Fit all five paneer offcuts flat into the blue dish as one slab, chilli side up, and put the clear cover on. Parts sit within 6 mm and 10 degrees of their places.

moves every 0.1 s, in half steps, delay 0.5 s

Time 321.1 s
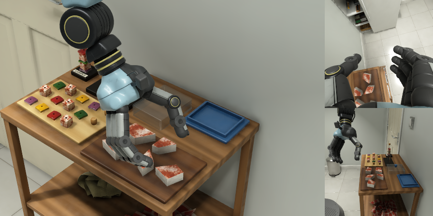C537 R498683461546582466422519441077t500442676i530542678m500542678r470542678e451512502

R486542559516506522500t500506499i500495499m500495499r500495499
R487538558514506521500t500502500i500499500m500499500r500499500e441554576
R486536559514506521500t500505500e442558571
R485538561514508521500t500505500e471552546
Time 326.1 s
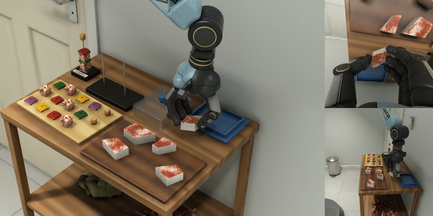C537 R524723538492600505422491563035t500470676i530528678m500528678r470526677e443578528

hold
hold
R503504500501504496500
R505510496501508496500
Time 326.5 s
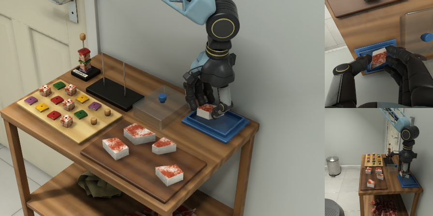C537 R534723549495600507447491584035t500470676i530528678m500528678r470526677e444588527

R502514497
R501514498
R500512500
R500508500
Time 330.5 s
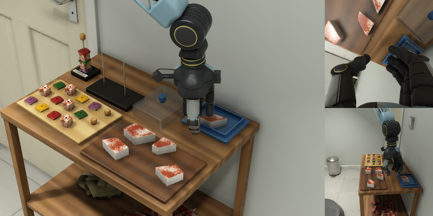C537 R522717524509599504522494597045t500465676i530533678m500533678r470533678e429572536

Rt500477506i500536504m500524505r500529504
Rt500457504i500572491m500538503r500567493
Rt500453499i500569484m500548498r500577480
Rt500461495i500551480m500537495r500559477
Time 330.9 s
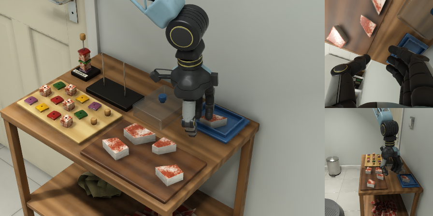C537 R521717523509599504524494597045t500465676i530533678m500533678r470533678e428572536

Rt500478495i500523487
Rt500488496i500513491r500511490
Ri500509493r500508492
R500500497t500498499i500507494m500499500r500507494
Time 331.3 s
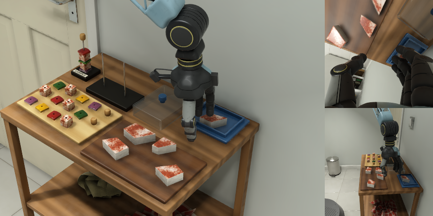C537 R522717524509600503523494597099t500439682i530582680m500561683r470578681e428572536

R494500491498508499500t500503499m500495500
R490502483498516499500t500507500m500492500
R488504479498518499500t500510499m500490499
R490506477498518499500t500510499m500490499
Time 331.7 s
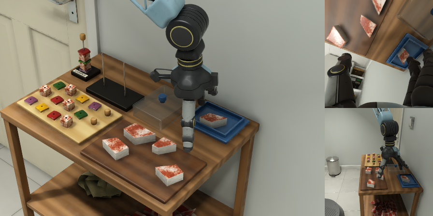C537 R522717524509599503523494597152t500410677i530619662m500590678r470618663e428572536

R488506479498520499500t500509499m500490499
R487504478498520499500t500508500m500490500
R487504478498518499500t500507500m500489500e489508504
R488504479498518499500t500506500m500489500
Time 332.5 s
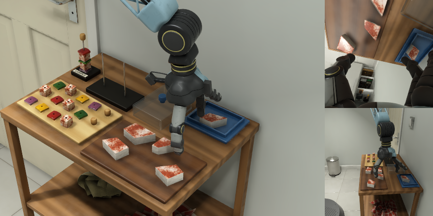C537 R518718516511599499543496590124t500424676i530624657m500571678r470625657e425572537

R488504479498520499500t500509500m500488500
R488504479497520500500t500509500m500489500
R488506479497518500500t500509500m500495500
R488506479498518499500t500509500m500496500
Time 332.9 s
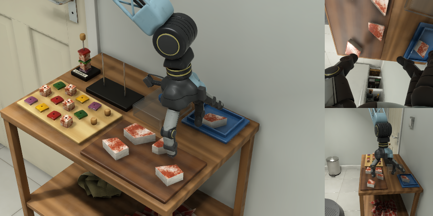C537 R515719512511599496556497583102t500431676i530624657m500557678r470625657e424573538

R488504479498520499500t500509500
R488504479497520500500t500510500
R488504479497518500500t500505500
R488506479497518500500t500502499i500498502m500495499r500499501
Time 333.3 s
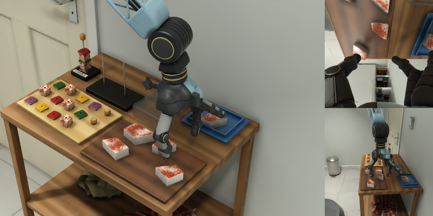C537 R513720508511599493567498574080t500441676i530624657m500544678r470625657e423574538

R488504479497520500500t500501500i500501500m500500499r500500499
R488504479497520500500t500504500m500501500e493510502
R490504480498518499500t500502500i500501500m500499500r500500499e493508502
R488506479498518499500t500504500i500495504m500495500r500499500e493508502
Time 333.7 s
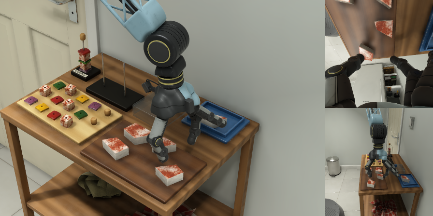C537 R510721503510599490577498564068t500451676i530624657m500541678r470625657e422575538

R488504479497520500500t500502500i500499500m500501500r500504496
R490504480497518500500t500503500i500501499r500505496
R495502486499512502500i500503497r500509492
R498502493t500501500
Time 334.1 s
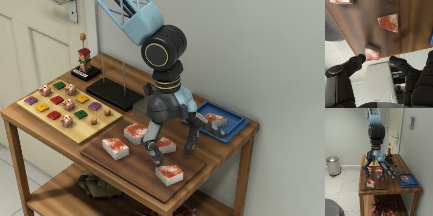C537 R508722498509599487585499552064t500453676i530625657m500541678r470621660e421576538

R500500497500500500500i500505496r500504496
Ri500505496
Rr500502498
R500502500t500502500i500504496m500499500r500503498
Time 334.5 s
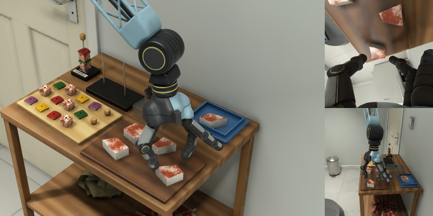C537 R506723494508598484591500541061t500456676i530620661m500540678r470620662e421577538

R501520498i500501498m500497500
R502538497t500504499i500497502m500494499r500499501
R502542497t500501500i500501499m500500501r500501499
R503534500t500501500m500501501r500501499
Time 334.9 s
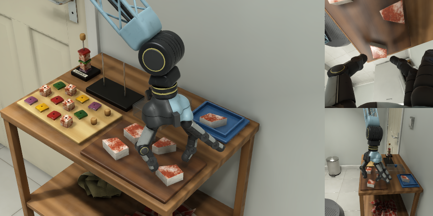C537 R505723494507598484592500540062t500456676i530622659m500541678r470622660e421577538

R501520498
Rr500503497
hold
Rt500501500m500498500r500503497
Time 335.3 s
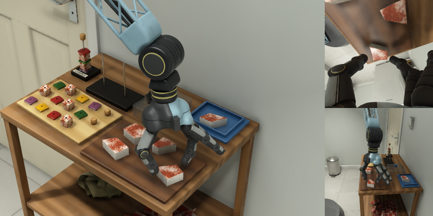C537 R506729494507598484592500540056t500458676i530622659m500538677r470624658e423582538

Rt500505500m500494500
Rt500508500m500491500
Rt500511500m500494500
Rt500505500m500494500
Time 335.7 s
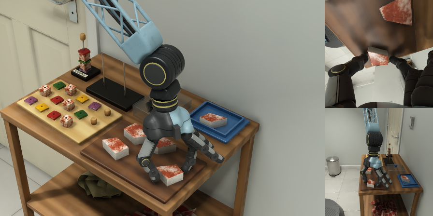C537 R506732493507598484592500540058t500459676i530624657m500540679r470622659e424584537

Rt500501500m500496499r500503497
Rt500502499i500495505m500491498r500500499
Ri500493506r500497502
Rt500505499i500493506m500491498r500497503
Ri500493506r500498501
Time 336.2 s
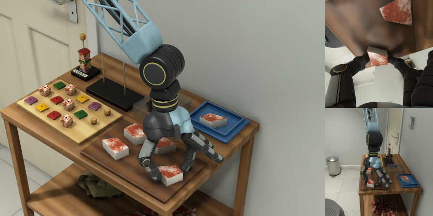C537 R506732493507598484592500540046t500465676i530624657m500534679r470621660e424584537

Ri500492506r500499500
R500498500
R500480500i500497502r500494504
R502458501500496500500i500498501r500492505
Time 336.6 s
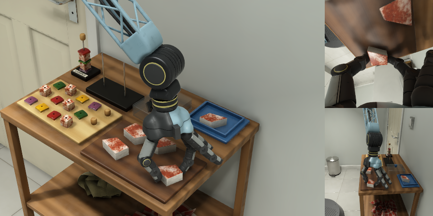C537 R506732493507598484592500540044t500464676i530619662m500532679r470615665e424584537

R509450514500474500500i500498501m500493498
R517460528500446500500e482470507
R521476538498430499500i500497502e485486506
R521492538497424500500i500496502
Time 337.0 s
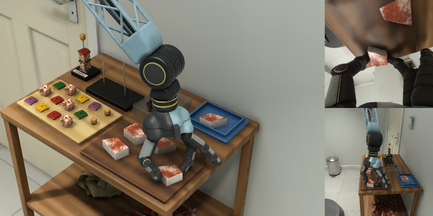C537 R506731493507598484592500540044t500465676i530611668m500532678r470613666e423583537

R523500540498424499500
R524502538500424500500
R523500540500424500500
R524500541500424500500
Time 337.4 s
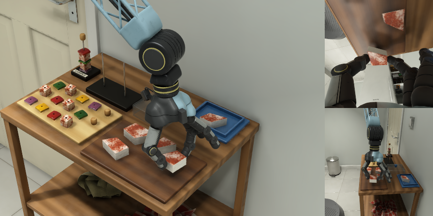C537 R509723499512598487574500568044t500465676i530609669m500532678r470606670e421576539

R524502541501424498500
R526502539501422498500e478552506
R526500539498420499500e475560506
R523500542498418499500e496542499
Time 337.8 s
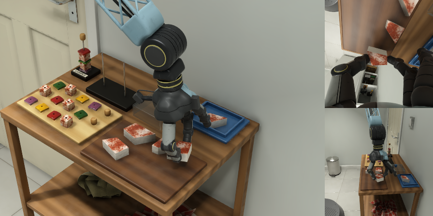C537 R514723507516599495526500597044t500465676i530605671m500532678r470606670e422576538

R529498544501416498500e519524492
R530504540500416500500e523526490
R530502543500416500500e531526486
R526502545500416500500e528526486
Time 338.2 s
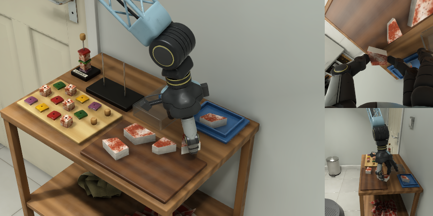C537 R519723516516599505469500595044t500465676i530605671m500532678r470606670e420584539

R528500543501416498500
R528502543501416498500
R529500544500416500500
R529502544500418500500
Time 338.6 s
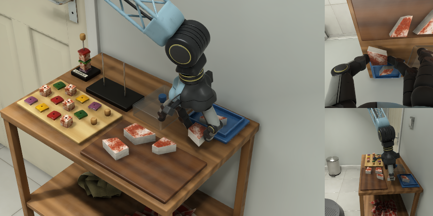C537 R525724526510599513420500560044t500465676i530605671m500532678r470606670e424590536

R529500544500418500500e542530474
R526500545501418498500e542532474
R523500542501424498500e542528474
R520502533501440498500e538522476
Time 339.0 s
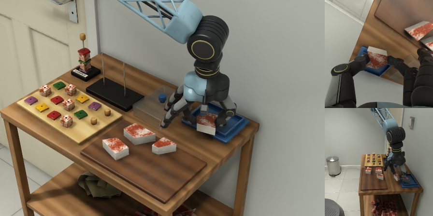C537 R531724535500599517400500502044t500465676i530605671m500532678r470606670e432595533

R515500524501458498500e526516482
R507498510502480501500
hold
hold
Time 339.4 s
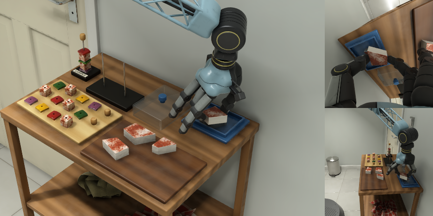C537 R536724544490599514416500445044t500465676i530605671m500532678r470606670e441601527

R492500507501502498500
R485500514
R480500517500500497500
R480500517
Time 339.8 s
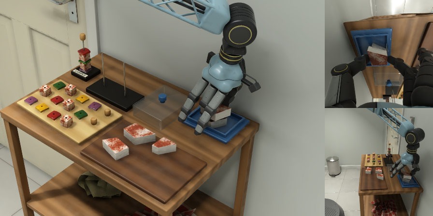C537 R538724547487598512428499430044t500465676i530605671m500532678r470606670e445603524

R482500517
R482500517
R481502516
R480500517498500499500
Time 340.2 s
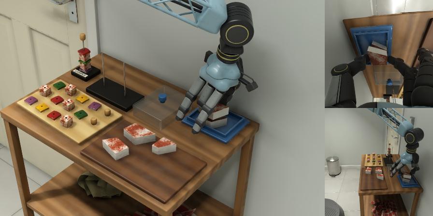C537 R536724550489599512428500431044t500465676i530605671m500532678r470606670e442603526

R482500517
R484500515
R488508509
R496514502
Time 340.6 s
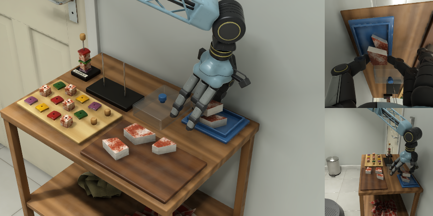C537 R532725553489599512428501430044t500465676i530605671m500532678r470606670e438602528

R502518497
R505518494
R504516495501500498500
R501516498
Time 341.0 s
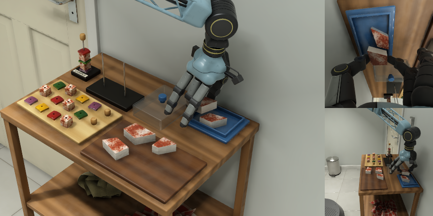C537 R529725557490599512428501431044t500465676i530605671m500532678r470606670e435602530

R496516499
R492514497
R494508495
hold
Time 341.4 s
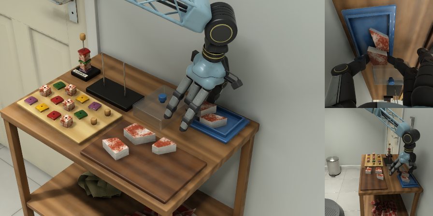C537 R529729556490599512428501431044t500465676i530605671m500532678r470606670e436605528

R498504499
Rm500495500
Rt500504499m500497500
Rt500501500m500499500
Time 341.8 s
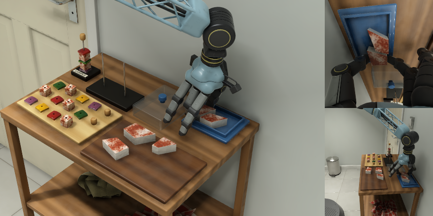C537 R528732555490599512428501431043t500464676i530605671m500531678r470606670e436606528

Rt500499500m500501500
hold
Rt500499500
Rm500502501
Rt500498500m500505501
Rt500496500i500506496m500508501r500506496
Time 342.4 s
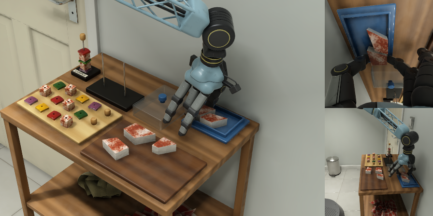C537 R528732555490599512428501431044t500463676i530605671m500531678r470606670e436606528

Rt500496499i500512492m500510501r500512492
Rt500498499i500513491m500511501r500513491
Rt500500499i500511492m500504500r500511492
R500500500t500501500i500509493m500499500r500508494
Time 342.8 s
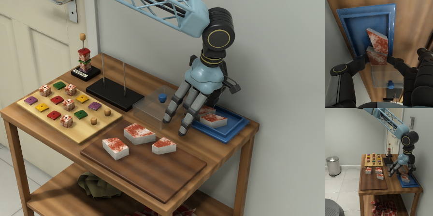C537 R528732555490599512428501431046t500461677i530605671m500531677r470606670e436606528

Rt500501500r500506495
hold
hold
Ri500501499r500503497
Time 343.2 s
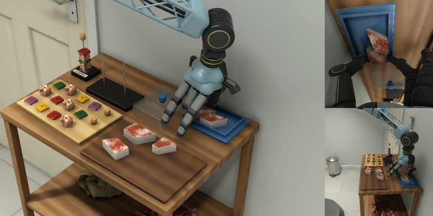C537 R528732555490599512428501431059t500458676i530617663m500540678r470617663e436606528

hold
R500496500t500498500m500502500
R498478499500498500500t500495500m500506500
R494460495500494500500t500493500m500508500
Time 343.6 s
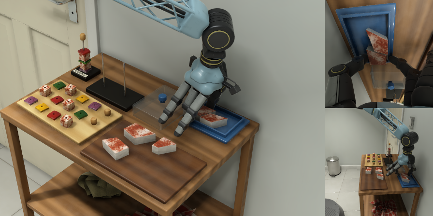C537 R528732555490599512428501431056t500459676i530624658m500539678r470622659e436606528

R472456481499480502500m500506500
R446464465496464502500e446474529
R425482454494450501500
R416494449494442501500
R412500447494438501500
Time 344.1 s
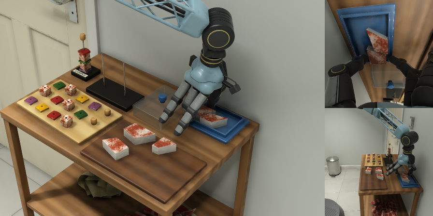C537 R528729555490599512429501430061t500457676i530624657m500541678r470622659e434603530

R412500444494438501500
R410502443493438502500e414506521
R410502443493440502500
R412502444493440500500
